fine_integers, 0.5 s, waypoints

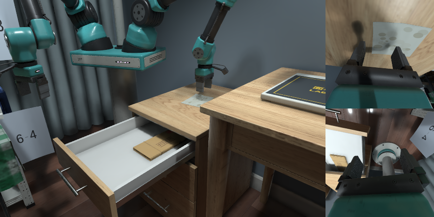R 585 20 751, 0 0 -100, 0 -100 0, 94. L 32 518 655, 0 0 -100, 96 -27 0, 67. Camera 1087 784 1011, -83 -39 -40, -42 91 -3
58544,1976,75113,-31416,0,0,9400,3218,51768,65524,24988,18964,6,6651

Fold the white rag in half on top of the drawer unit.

58543,1969,75121,-31417,1,1,9400,2925,51731,62209,24484,19610,8,2651
